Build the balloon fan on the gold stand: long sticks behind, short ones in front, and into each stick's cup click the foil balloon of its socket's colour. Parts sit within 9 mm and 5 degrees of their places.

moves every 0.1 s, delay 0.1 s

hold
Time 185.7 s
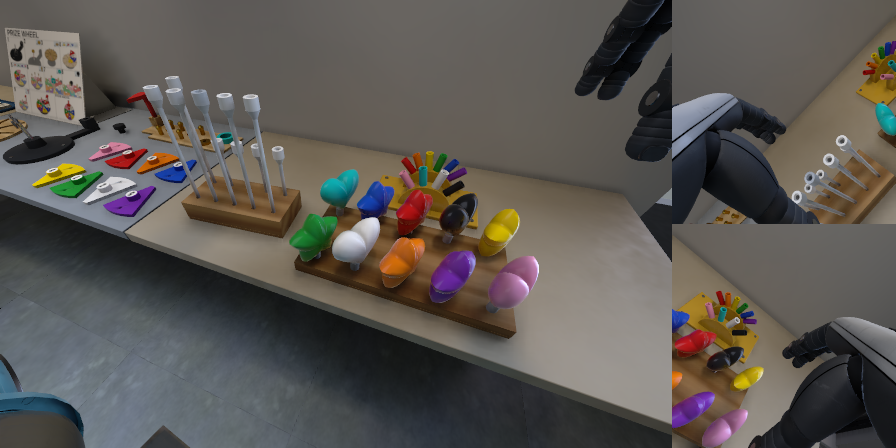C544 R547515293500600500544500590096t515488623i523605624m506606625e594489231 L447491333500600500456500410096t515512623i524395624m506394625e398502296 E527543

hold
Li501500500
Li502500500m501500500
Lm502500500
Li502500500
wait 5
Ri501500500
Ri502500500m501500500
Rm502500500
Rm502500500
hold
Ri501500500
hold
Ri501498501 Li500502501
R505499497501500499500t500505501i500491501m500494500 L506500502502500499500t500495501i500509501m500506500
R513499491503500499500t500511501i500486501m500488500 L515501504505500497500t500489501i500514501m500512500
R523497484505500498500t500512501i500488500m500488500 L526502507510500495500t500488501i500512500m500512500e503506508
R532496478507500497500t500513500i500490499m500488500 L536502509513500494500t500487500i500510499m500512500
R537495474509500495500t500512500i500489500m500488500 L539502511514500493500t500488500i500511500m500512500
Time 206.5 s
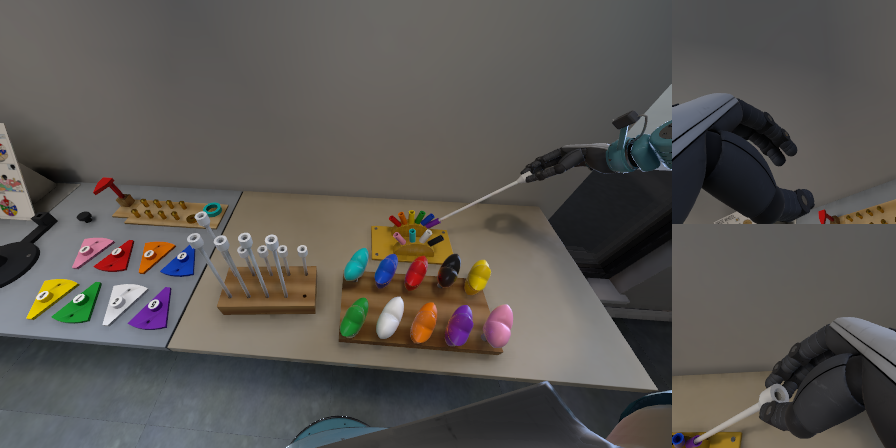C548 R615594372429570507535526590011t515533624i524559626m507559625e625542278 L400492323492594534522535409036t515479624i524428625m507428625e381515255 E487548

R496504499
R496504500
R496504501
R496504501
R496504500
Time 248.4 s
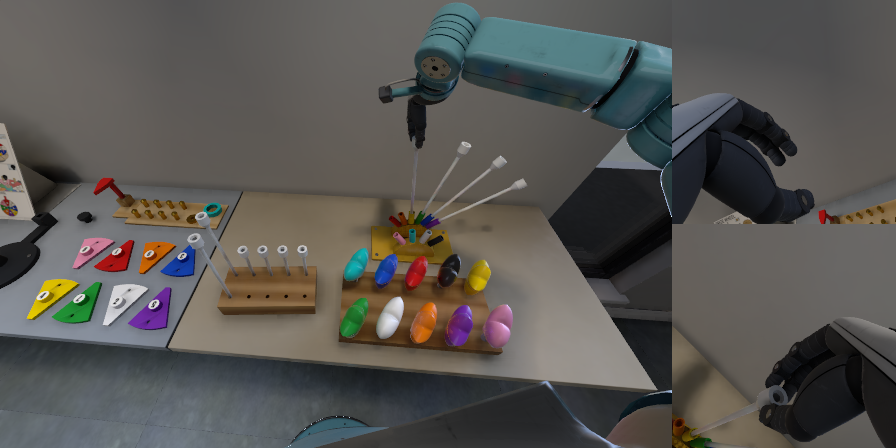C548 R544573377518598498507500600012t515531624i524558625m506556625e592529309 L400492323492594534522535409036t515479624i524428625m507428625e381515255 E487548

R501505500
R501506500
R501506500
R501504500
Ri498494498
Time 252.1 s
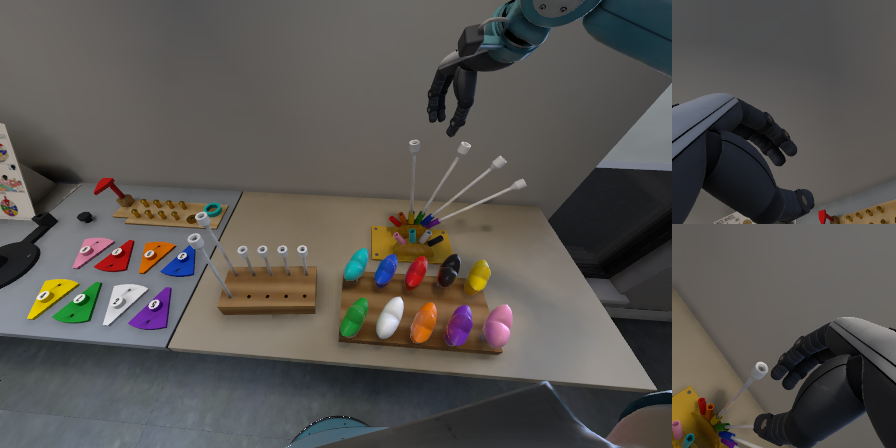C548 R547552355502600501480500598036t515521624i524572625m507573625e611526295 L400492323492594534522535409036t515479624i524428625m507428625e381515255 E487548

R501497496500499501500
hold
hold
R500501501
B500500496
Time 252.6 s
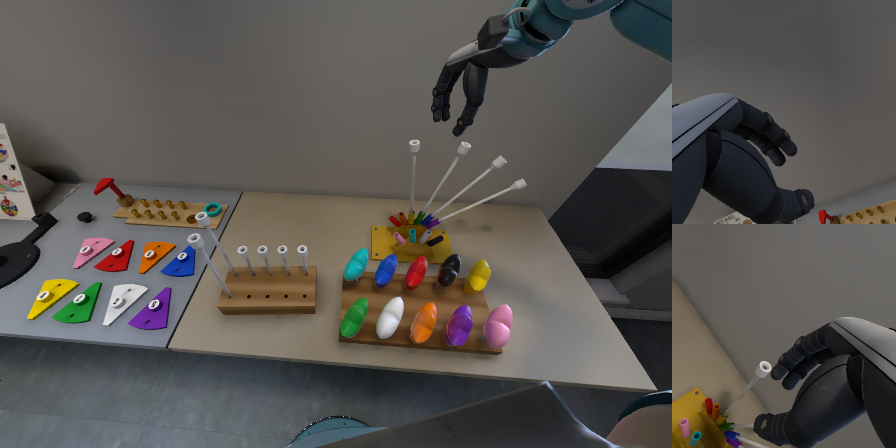C548 R547551353500600500477500597036t515521624i524572625m507573625e613526293 L400492323492594534522535409036t515479624i524428625m507428625e381515255 E487548

B500500483
B500500465
B499500450
B499500441
B500501438
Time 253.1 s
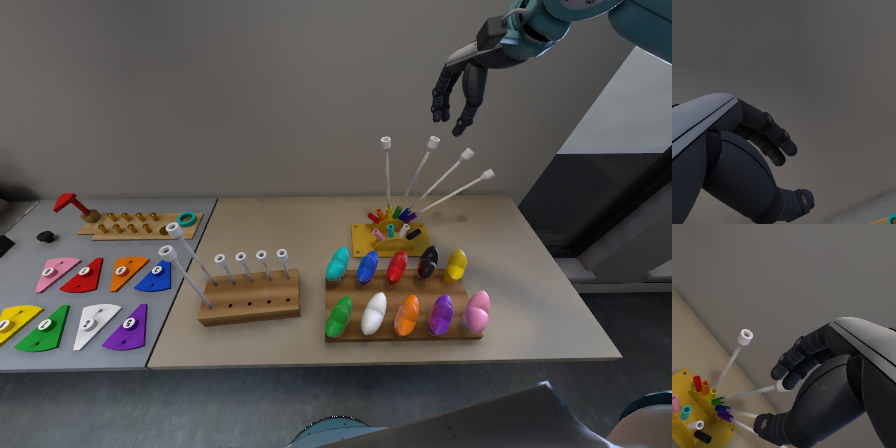C548 R547551353500600500477500597036t515521624i524572625m507573625e611526296 L400492323492594534522534409036t515479624i524428625m507428625e380515252 E487548

B500501442
B500500451
B500500466
B500500483
hold
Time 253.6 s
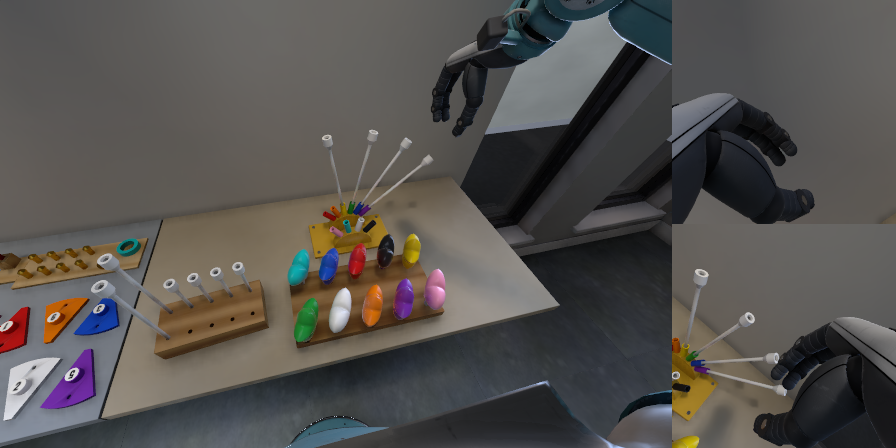C548 R547551353500600500477500597036t515521624i524572625m507573625e612526294 L400492323492594533522534409036t515479624i524428625m507428625e381515254 E487548

hold
hold
hold
L501510496499503500500e494505494
L502522492497506500500e487510485
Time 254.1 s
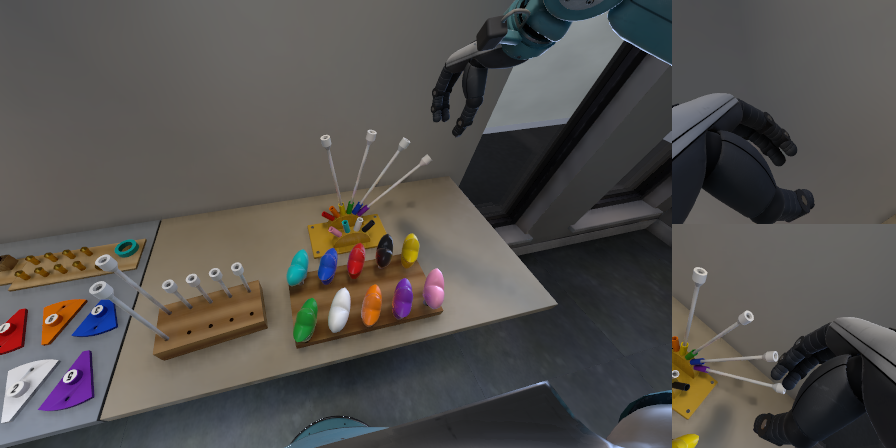C548 R547551353500600500477500597036t515521624i524572625m507573625e612526293 L400493323492594534521534409036t515479624i524428625m507428625e381515255 E487548

L502535488495508500500e483518481
L504543484494511501500
L505549483493513501500
L505551482492513500500
L504551481492513500500
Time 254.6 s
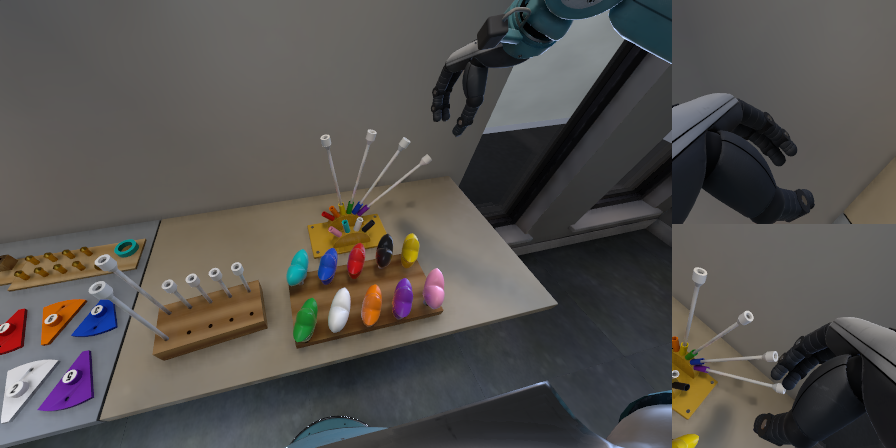C548 R547551353500600500477500597036t515521624i524572625m507573625e613526293 L402514315496597525503525403036t515479624i524428625m507428625e373526245 E487548

L505551481492513500500
L505551482492513501500
L505551482493513501500
L505551482493513500500
L505551482492513500500
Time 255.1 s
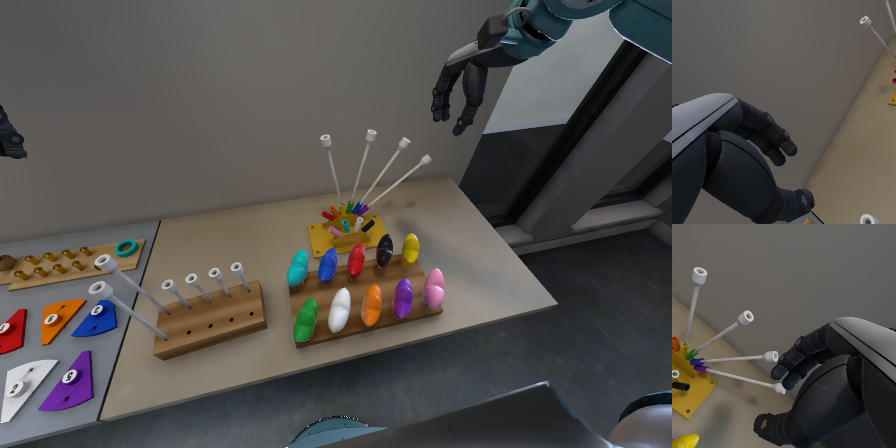C548 R547551353500600500477500597036t515521624i524572625m507573625e613526293 L405542304499599512479512403036t515479624i524428625m507428625e367538229 E487548

L505551483493512500500
L504551485494511500500
L503547488495509500500
L502540492496506500500
L501530496
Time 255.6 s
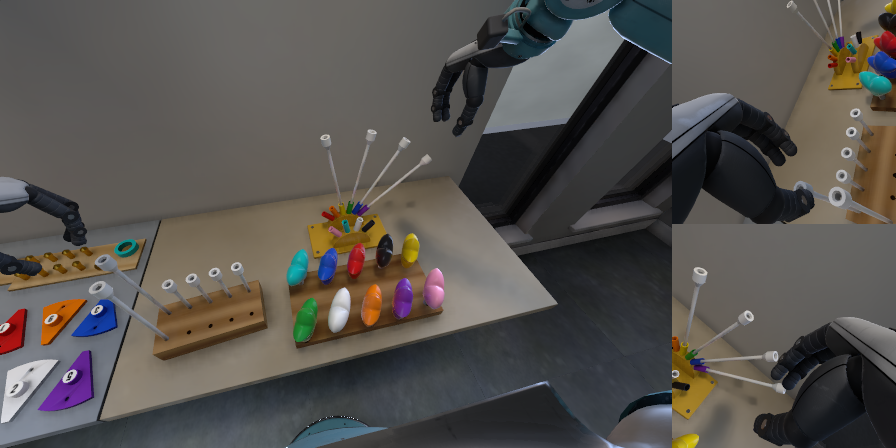C548 R547551353500600500477500597036t515521624i524572625m507573625e613526293 L408569296500600501460501408036t515479624i524428625m507428625e365541213 E487548

L500521499
L500511500
hold
hold
hold
L500508500
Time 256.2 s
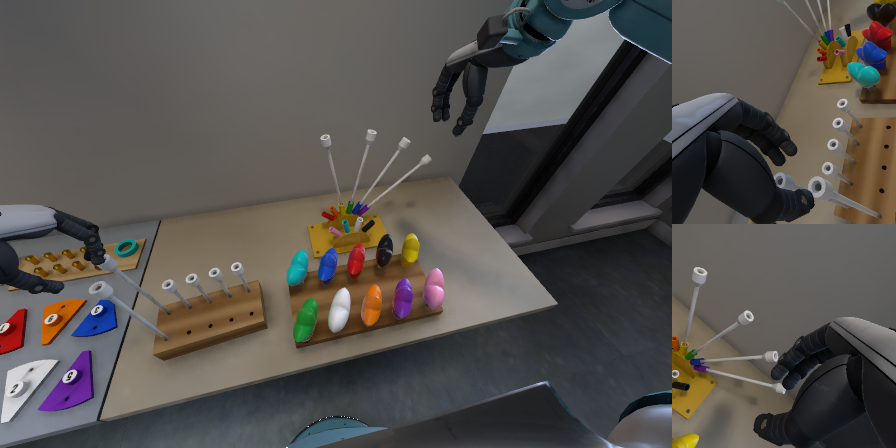C548 R547551353500600500477500597036t515521624i524572625m507573625e613526293 L408576295500600500459500409036t515479624i524428625m507428625e365541210 E487548

L500517499500501501500
L500523499
L500524499
L500521499
L500516500
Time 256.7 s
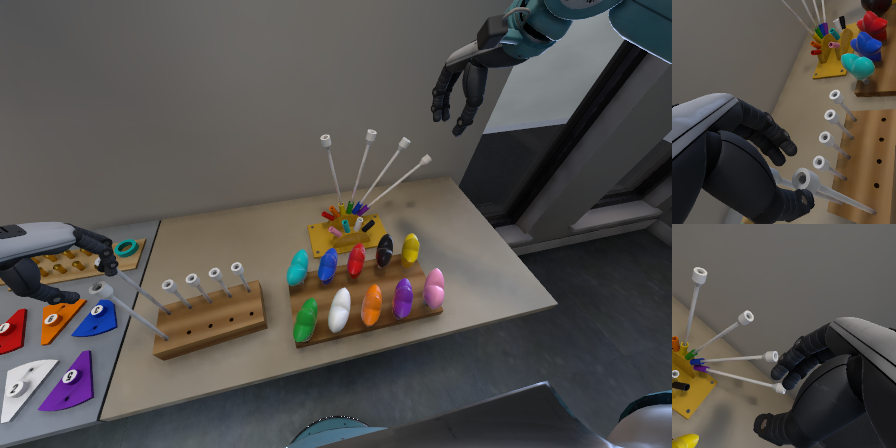C548 R547551353500600500477500597036t515521624i524572625m507573625e613526293 L408585295500600500459500409036t515479624i524428625m507428625e365542209 E487548

L500509500
L500503500
hold
Lt500498500i500502500m500502500
Lt500495500i500505500m500505500
hold
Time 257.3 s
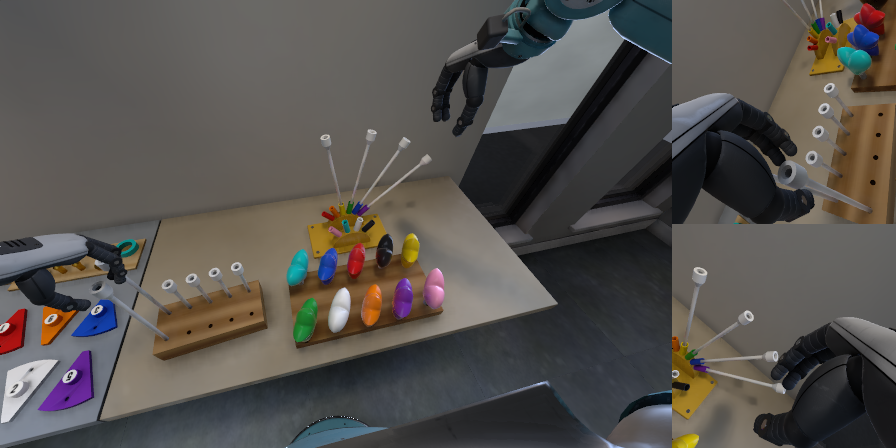C548 R547551353500600500477500597036t515521624i524572625m507573625e613526293 L408590295500600500459500409035t515478624i524428625m507428625e366543209 E487548

Lt500496500i500505500m500505500
Lt500497500i500505500m500505500
Lt500497500i500505500m500505500
Lt500497500i500505500m500505500
Lt500496500i500505500m500505500
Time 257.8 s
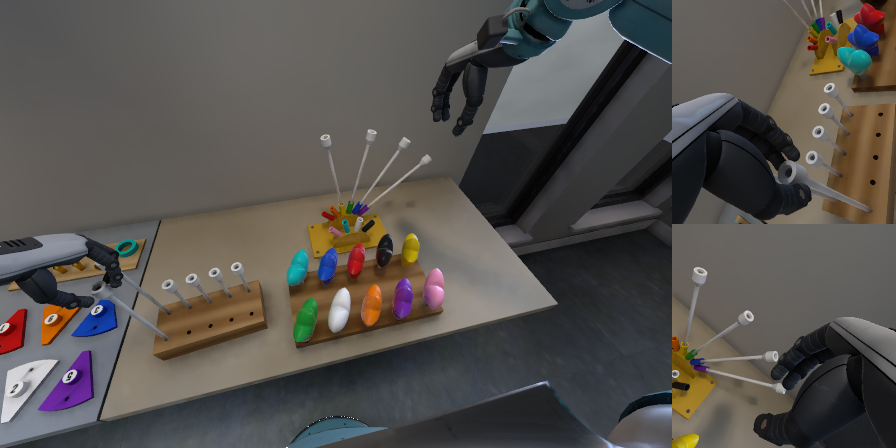C548 R547551353500600500477500597036t515521624i524572625m507573625e613526293 L408590295500600500459500409022t516473624i524436625m507436625e366543209 E487548

Li500505500m500505500
Lt499501500i500505500m499500500
Lt499499500i500501500m500501500
Lt500492498i499502499m500503499
Lt502486496i499504498m500506497
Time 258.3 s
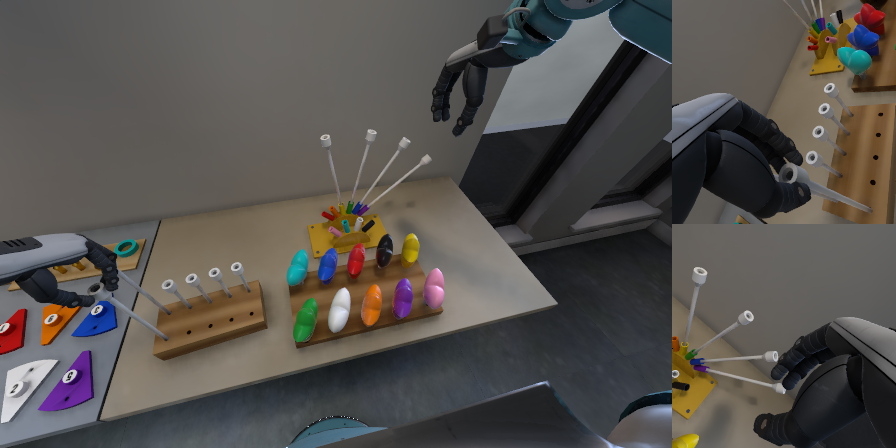C548 R547551353500600500477500597036t515521624i524572625m507573625e613526293 L408590295499600500459500409017t515472625i524442626m506439625e366542209 E487548

Lt502488497m500505498
L500499500t501489497i499505498m499506497
L500490500
L500479500
L500471500
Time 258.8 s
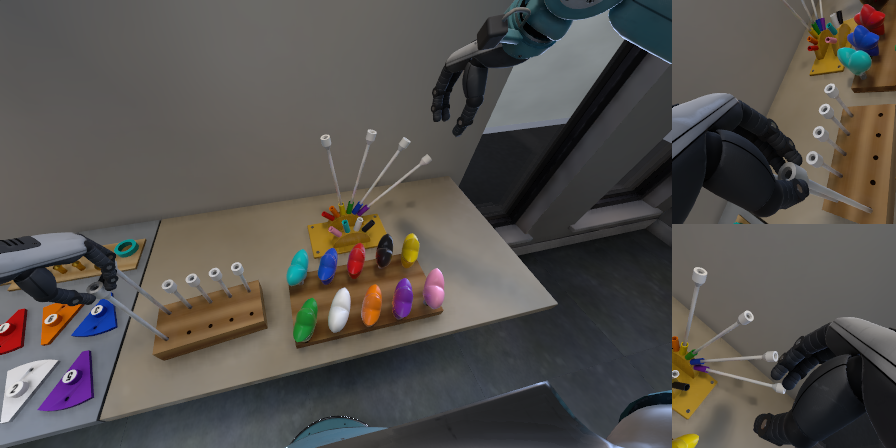C548 R547551353500600500477500597036t515521624i524572625m507573625e613526293 L408588295499600500459500409012t515469624i523442625m506441625e366542209 E487548

L501468501
L506467506499498498500
L513468513497496495500
L522470522495494492500e503512547
L530474529494492490500e508510557
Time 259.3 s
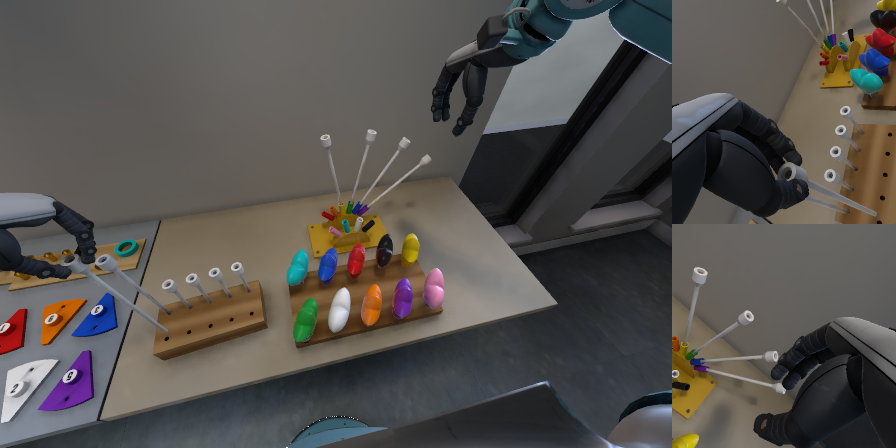C548 R547551353500600500477500597036t515521624i524572625m507573625e613526293 L411571297503600498461500408012t515469624i523442625m506441625e365544216 E487548

L534478533494491489500e513507559
L535481535494490489500t501489497m500506498e517504556
L535484536494490489500t501487496i499506498
L535487537495490489500t502486496m500507498
L532492540497490491500t502485496m500507497
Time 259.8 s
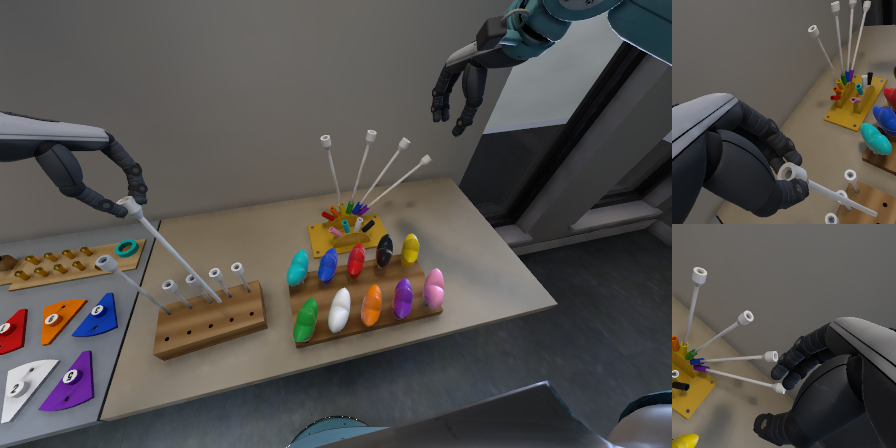C548 R547551353500600500477500597036t515521624i524572625m507573625e613526293 L429560315524596489477495403012t515469624i523442625m506441625e373547246 E487548

L528495544500489493500
L525499546501489495500t501486496i499507498
L523502547502489496500
L522504548503489497500
L522507547504489497500
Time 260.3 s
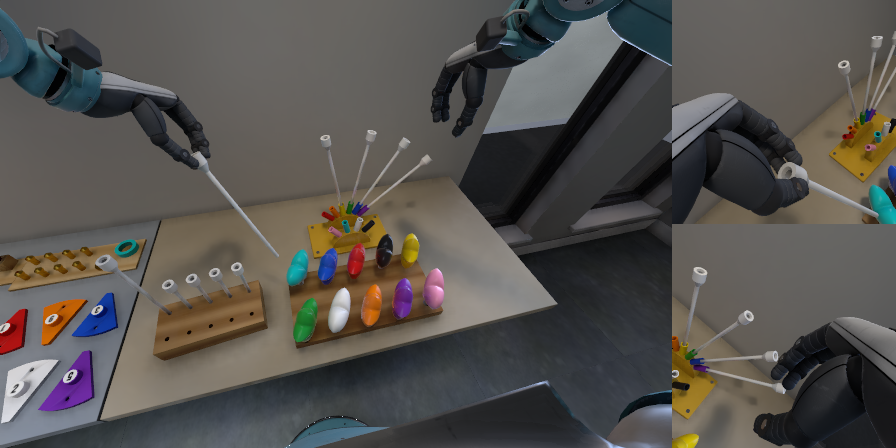C548 R547551353500600500477500597036t515521624i524572625m507573625e613526293 L445557338538592492495494400011t516468624i523442625m506441625e386547267 E487548

L522508547504489498500
L522509547504489498500
L523512546503489497500e533497521
L523516543503490497500
L521519534503492498500
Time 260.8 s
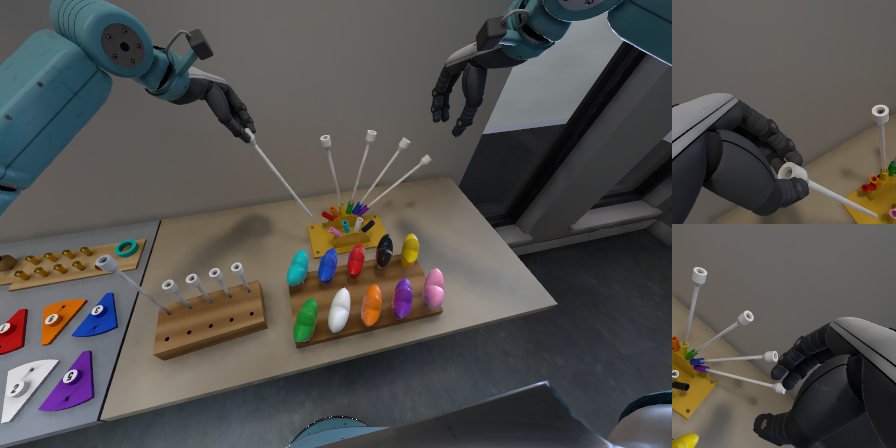C548 R547551353500600500477500597036t515521624i524572625m507573625e613526293 L457562364543590504515497401011t516468624i524442625m506441625e404546280 E487548

L518522524503495499500
L512521514
L508517506501499500500
L504510501
hold
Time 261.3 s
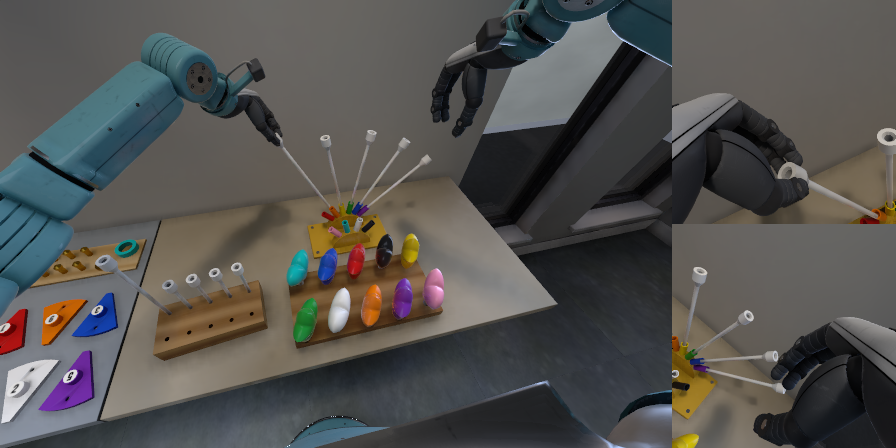C548 R547551353500600500477500597036t515521624i524572625m507573625e613526293 L466572375544589510523500403011t516468624i524442625m506441625e415549285 E487548

hold
hold
L500501502
L500502503
L501502504
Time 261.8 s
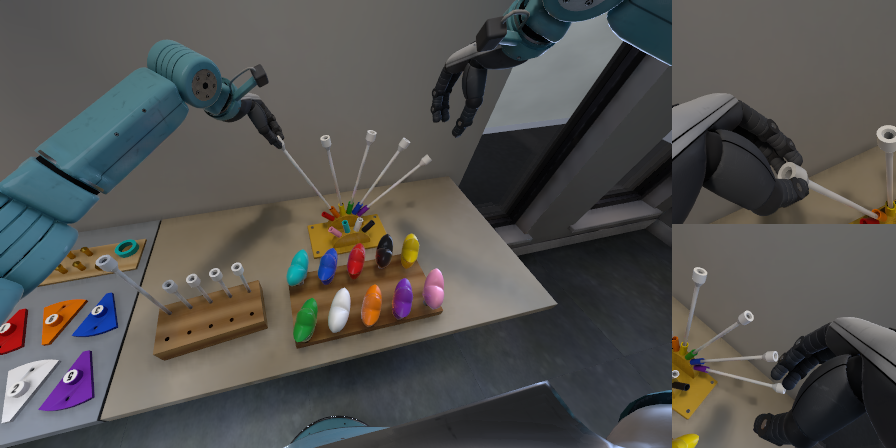C548 R547551353500600500477500597036t515521624i524572625m507573625e613526293 L466573376544589510523500403011t516468624i524442625m506441625e416550285 E487548

L501503504
L502504503
L502506501
L502506500
L502505500
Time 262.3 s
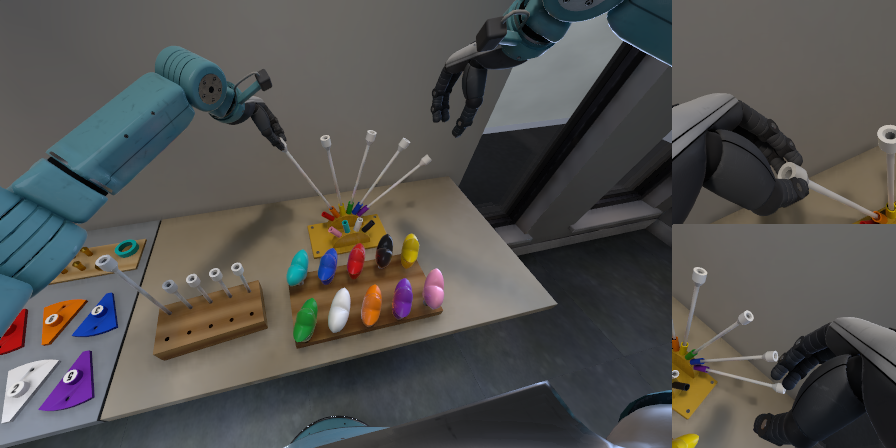C548 R547551353500600500477500597036t515521624i524572625m507573625e613526293 L467575377544589510523500403011t516468624i524442625m506441625e417550286 E487548

L503505500
L503505500
L503505500
L503505499501500500500
L503505499
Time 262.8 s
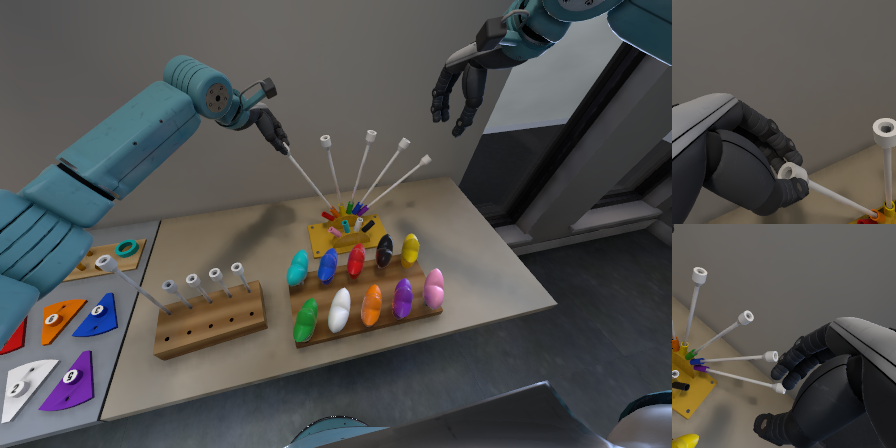C548 R547551353500600500477500597036t515521624i524572625m507573625e613526293 L469578377544589511523500403011t516468624i524442625m506441625e418552286 E487548

L502505499501499500500
L503505499
L503505499
L503505500
L502505501
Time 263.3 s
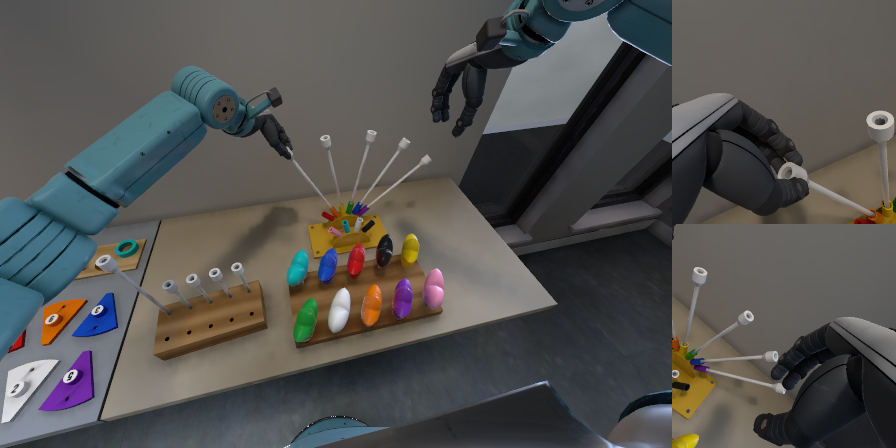C548 R547551353500600500477500597036t515521624i524572625m507573625e613526293 L470580377544589512524501403011t516468624i524442625m506441625e418554285 E487548

L502505501
L503505501
L503505500
L502505500
L501503500
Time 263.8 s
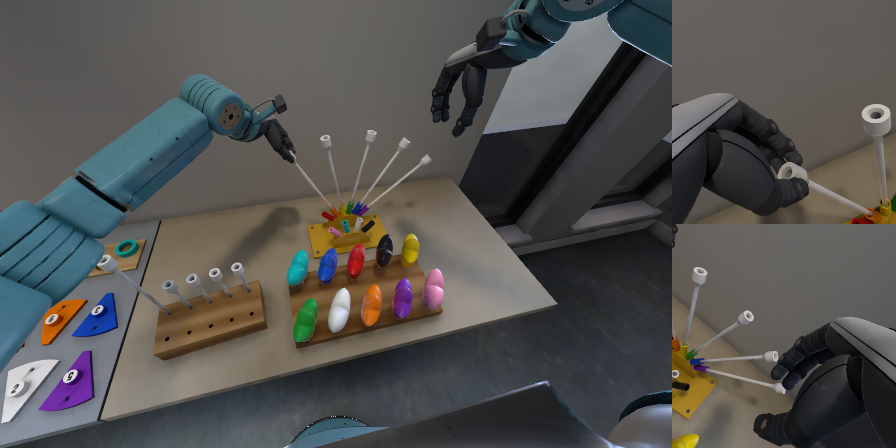C548 R547551353500600500477500597036t515521624i524572625m507573625e613526293 L471583377544589512524502403011t516468624i524442625m506441625e419555285 E487548

L501503500
hold
hold
L500500500
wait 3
L500501500
hold
Lt500493498i500503499m500504499
Lt500501500i500501500m500501500
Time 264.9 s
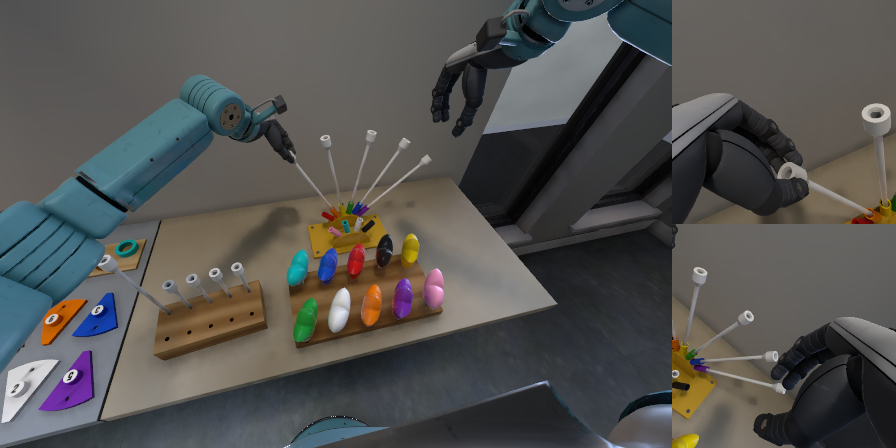C548 R547551353500600500477500597036t515521624i524572625m507573625e613526293 L471583377544589512524502403011t516468624i523443625m506441625e419555285 E487548

Li500499500m500499500
Lt500501500i500498500m500498500
Lt500501500i500497500m500497500
Lt500502500i500497500m500497500
Lt500509500i500489500m500490500
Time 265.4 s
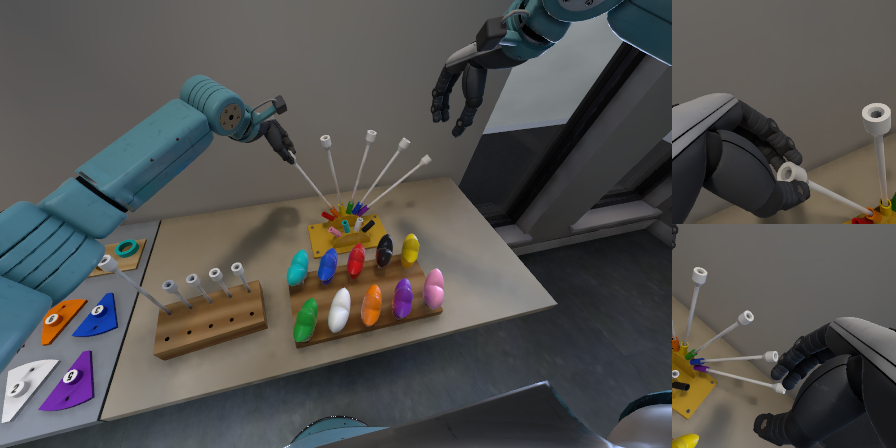C548 R547551353500600500477500597036t515521624i524572625m507573625e613526293 L471583377544589512524501403016t515470624i524440625m506439625e419556285 E487548

hold
Lt500505500
Li500496500
hold
hold
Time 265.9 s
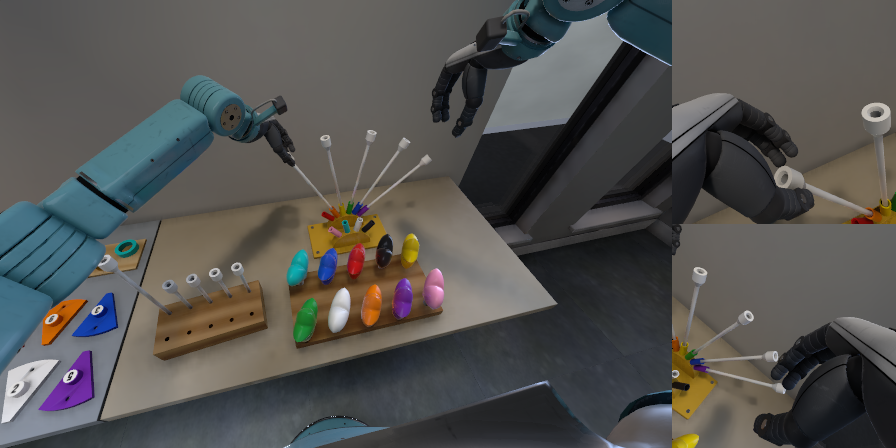C548 R547551353500600500477500597036t515521624i524572625m507573625e613526293 L472583377544589512524501403034t515478624i524429625m507429625e419556285 E487548

L498495499
L493487498
L487480495500500501500
L482478490500500502500
L476480482499500503500t500501500i500499500m500499500
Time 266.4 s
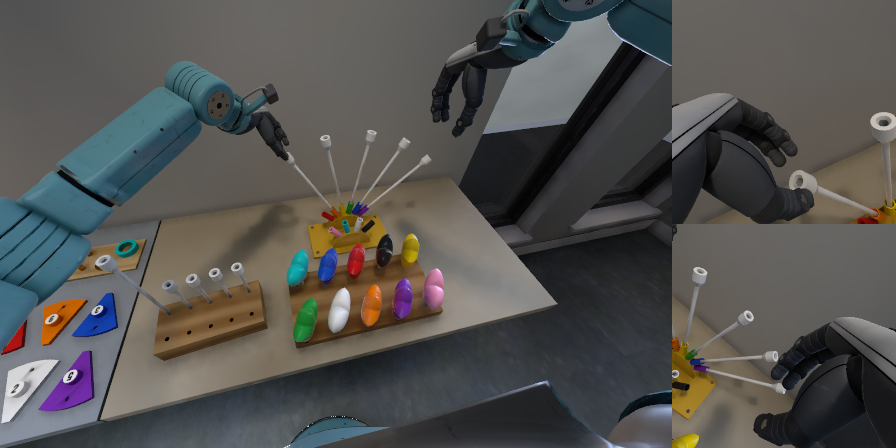C548 R547551353500600500477500597036t515521624i524572625m507573625e613526293 L468577376543589512524502403034t515478624i524428625m507429625e417554285 E487548

L470484473498500505500
L466489467498500506500
L465493464498500507500
L465495463497500507500e464496477
L465496463497501507500e466494476
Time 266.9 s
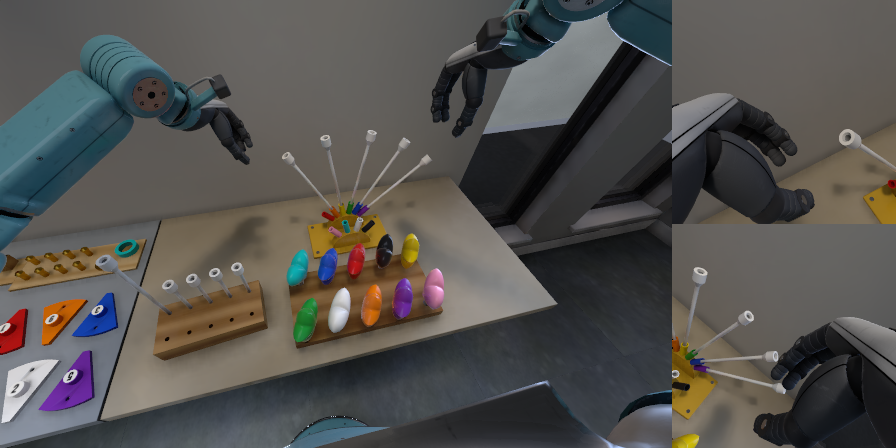C548 R547551353500600500477500597036t515521624i524572625m507573625e613526293 L451571360534594510524502403036t515479624i524428625m507428625e400552277 E487548

L465497463497501507500e468495474
L466497462497500507500
L466497462497500507500
L466498463497500507500
L465498463497500508500
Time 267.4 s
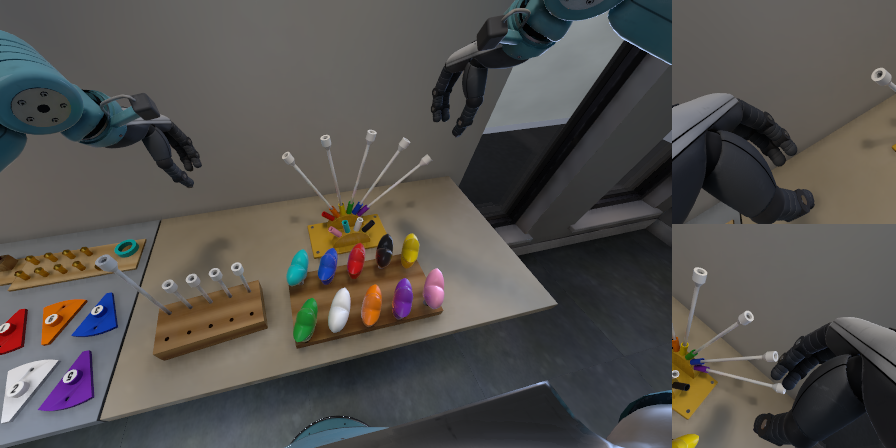C548 R547551353500600500477500597036t515521624i524572625m507573625e613526293 L432569339521598506524501403036t515479624i524428625m507428625e383550263 E487548

L465497463497500508500
L466498463497501507500
L466499463497501507500
L467501464498500507500
L469504466498500507500
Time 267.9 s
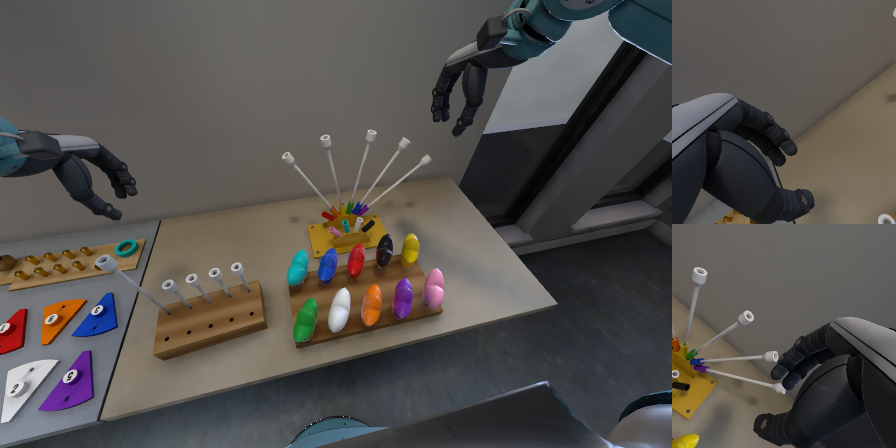C548 R547551353500600500477500597036t515521624i524572625m507573625e613526293 L413568319507600502523501403036t515479624i524428625m507428625e371547244 E487548

L474508472498500505500
L481514481498500504500
L489517489
L496518496
L499513499
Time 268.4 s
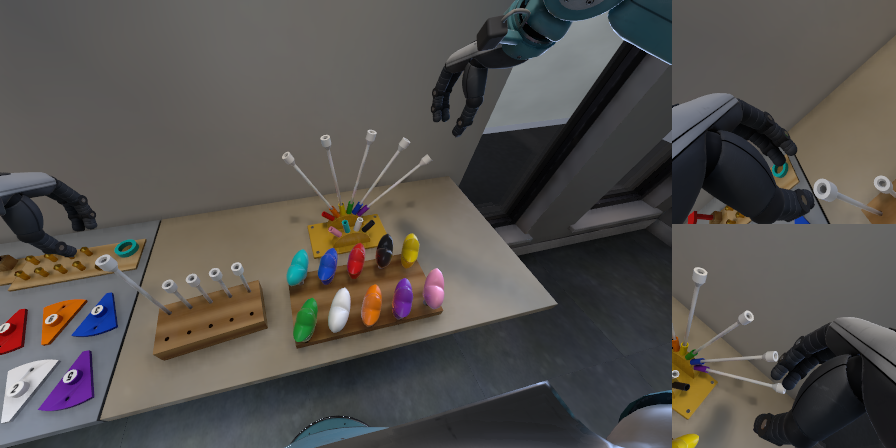C548 R547551353500600500477500597036t515521624i524572625m507573625e613526293 L402574307500600500523500403036t515479624i524428625m507428625e366545226 E487548

L500506500e501498500
Le500498499
hold
hold
L500509501
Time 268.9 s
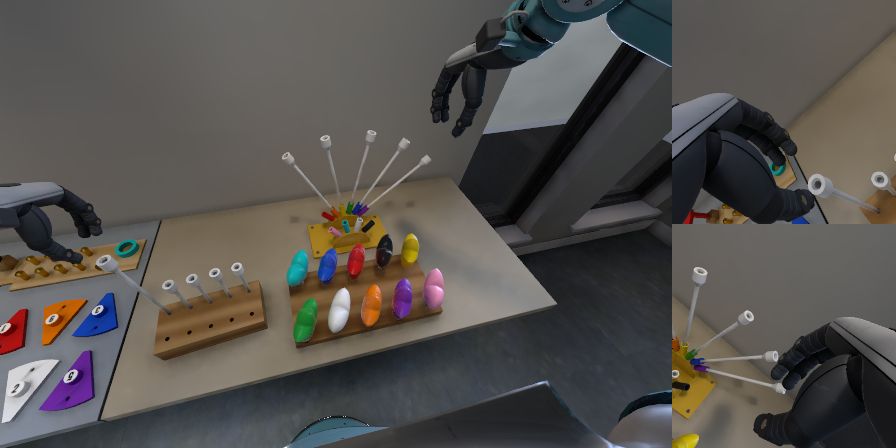C548 R547551353500600500477500597036t515521624i524572625m507573625e613526293 L402577307500600500523500403036t515479624i524428625m507428625e366546225 E487548

L501517501
L501523500
L500524500
L500522500
L500517500
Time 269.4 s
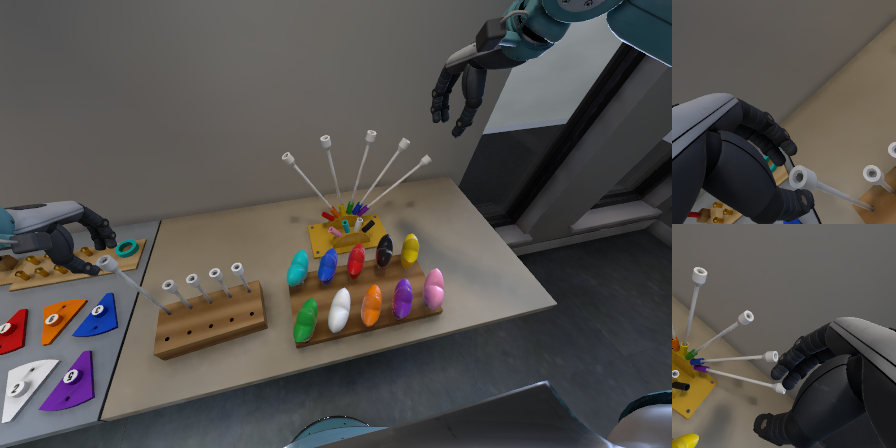C548 R547551353500600500477500597036t515521624i524572625m507573625e613526293 L402587308500600500523500403036t515479624i524428625m507428625e366548224 E487548

L500509500
L500503500
hold
Lt500497500i500503500m500503500
Lt500495500i500505500m500505500
Li500505500m500505500
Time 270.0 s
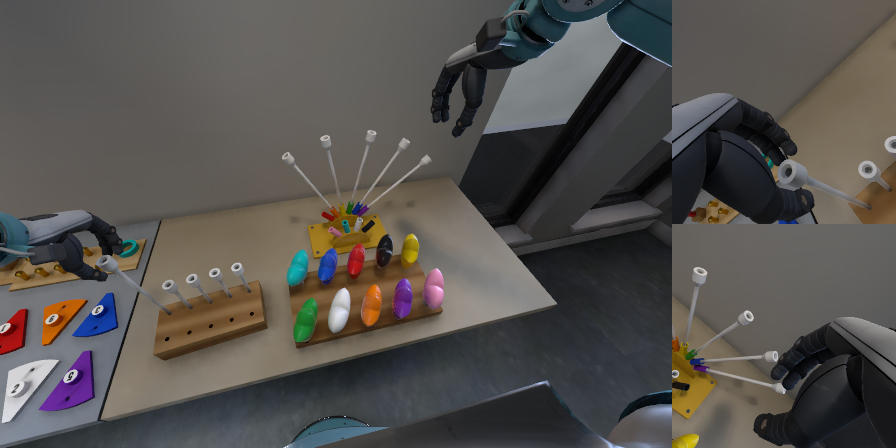C548 R547551353500600500477500597036t515521624i524572625m507573625e613526293 L402590308500600500523500403035t515478624i524428625m507428625e366549223 E487548

Lt500496500i500505500m500505500
Lt500496500i500505500m500505500
Lt500496500i500505500m500505500
Lt500496500i500505500m500505500
Lt500496500i500505500m500506500
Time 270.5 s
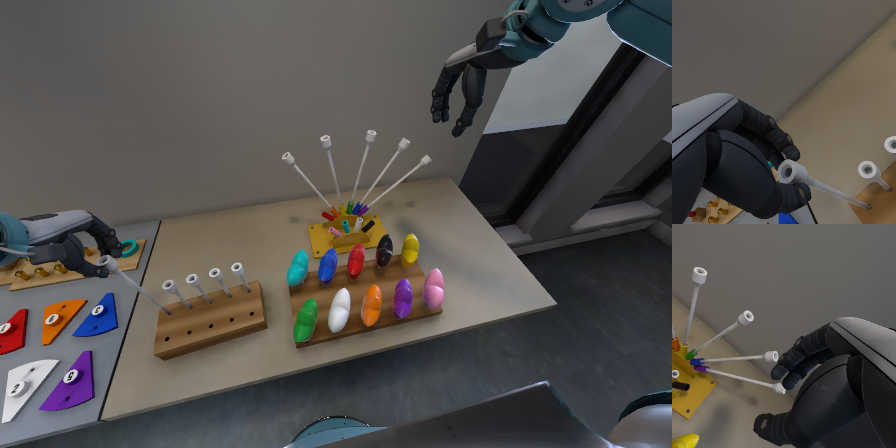C548 R547551353500600500477500597036t515521624i524572625m507573625e613526293 L402590308500600500523500403021t515472624i524436625m507436626e366549223 E487548

Lt500499500i500505500m500506500
Li500501500m500501500
Lt500493498i499502499m500502498
Lt501486496i499504498m499504497
L500498500t501483494i499507497m499507496
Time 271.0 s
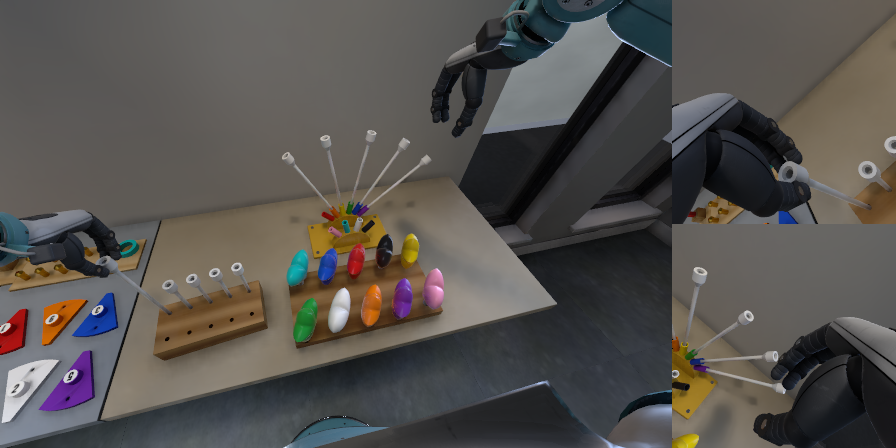C548 R547551353500600500477500597036t515521624i524572625m507573625e613526293 L402590308500600500523500403016t515471625i524440626m507440626e366549223 E487548

L500490500t501485496
L500480500t501486496i499507498m500508497
L500472500
L500469502i498507498
L499472507501500500500t500487496
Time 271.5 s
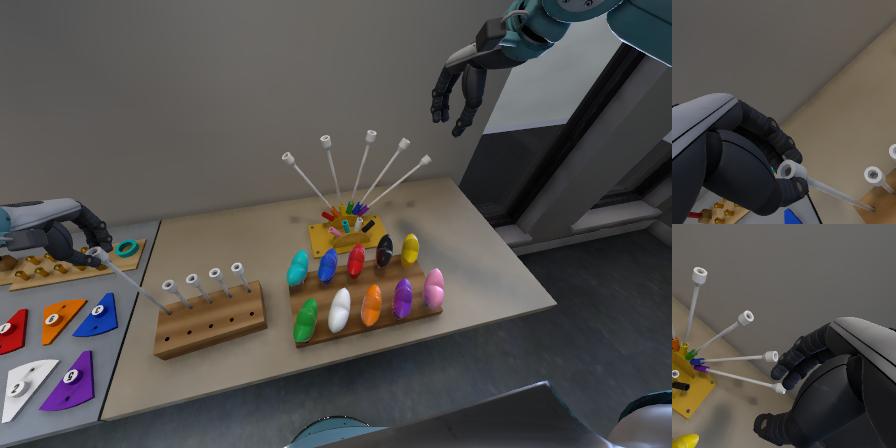C548 R547551353500600500477500597036t515521624i524572625m507573625e613526293 L402583308500600500523500403011t516467624i524441625m506441625e366547224 E487548

L498478515502500499500e501495512
L502487526504500496500
L507494536505500493500
L515501542505500488500
L521505544504500485500
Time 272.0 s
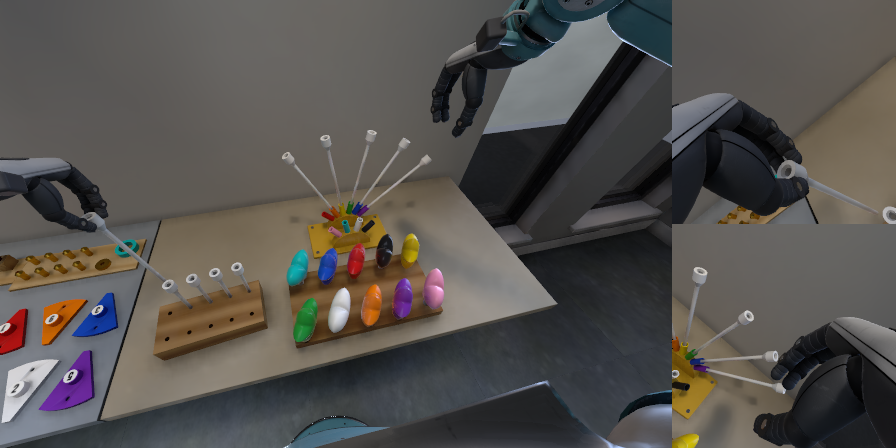C548 R547551353500600500477500597036t515521624i524572625m507573625e613526293 L403573319506600505523503403011t516467624i524441625m506441625e368547233 E487548

L525507543504500483500
L527509543504500482500
L528510543504500482500
L528510543504500482500
L528511542504500482500
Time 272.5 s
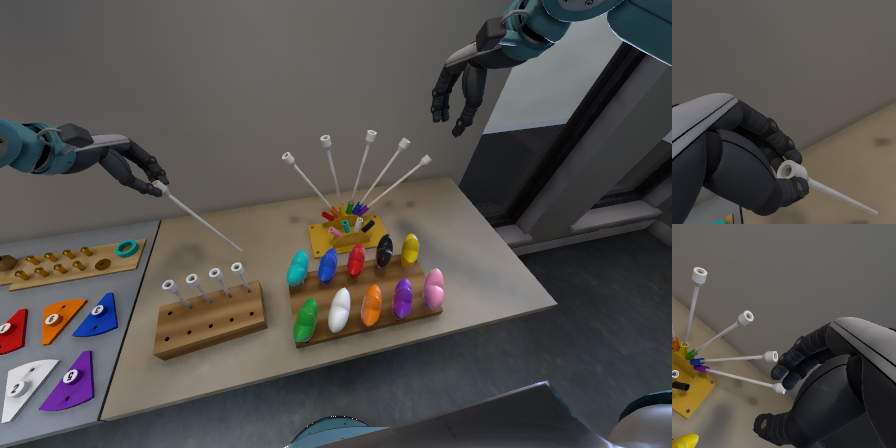C548 R547551353500600500477500597036t515521624i524572625m507573625e613526293 L417576342536593511524502403011t516467624i524441625m506441625e376555250 E487548

L529511541504500482500e523514526
L530513540504500483500
L530515538503500484500
L529518530503500488500t499487496
L526519521502499492500
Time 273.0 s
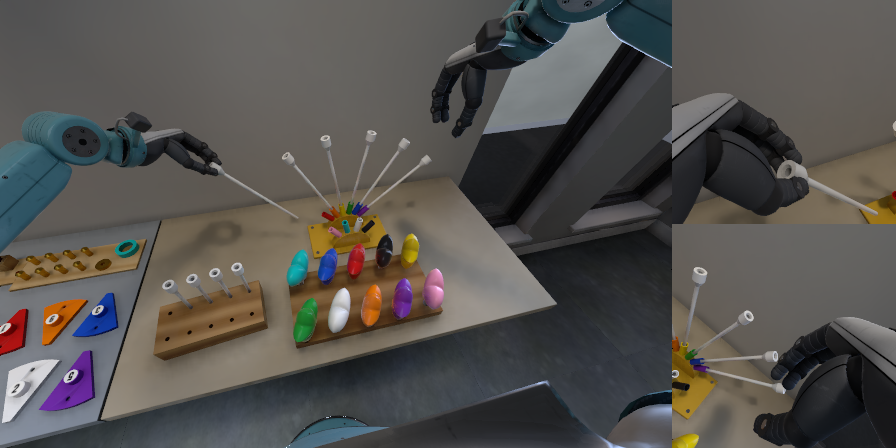C548 R547551353500600500477500597036t515521624i524572625m507573625e613526293 L434582364563576515523500403011t516467624i524441625m506441625e389563265 E487548

L519517512
L513513505
L507508501
hold
L500500500
